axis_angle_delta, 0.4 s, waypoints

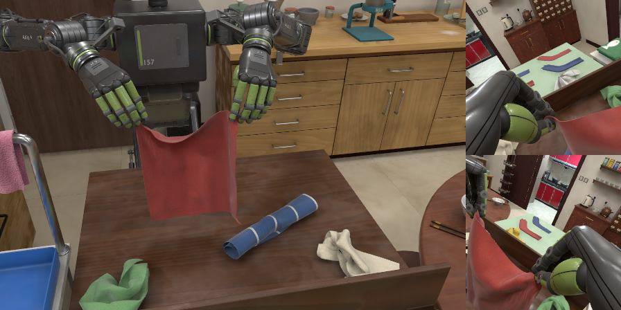R 658 -79 1105, 24 44 -86, 87 29 39, 0, tips 13 44 124, 22 50 125, 4 50 126, -13 47 122, -27 49 110. L 693 110 1108, 23 -32 -92, -96 6 -26, 0, tips 16 -37 125, 22 -51 126, 3 -46 125, -13 -47 121, -28 -49 109. Base. Camera 1421 -54 1496, -82 18 -54, 20 98 1

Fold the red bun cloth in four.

right position: -0.4 -1.3 -0.4; rotation: -0.36 0.56 -0.74 3.1; gripper: 0.0; thumb: 0.2 0.9 -0.3; index: -0.1 -0.7 -0.3; middle: 0.0 -0.3 -0.2; ring: 0.0 0.0 0.0; little: 0.0 0.1 0.0
left position: -0.8 -0.9 -0.4; gripper: 0.0; thumb: 0.0 -1.3 -0.4; index: -0.1 0.8 -0.2; middle: 0.0 0.2 -0.1; ring: 0.0 0.0 0.0; little: 0.0 0.0 0.0
base: 0.1 0.0 0.0
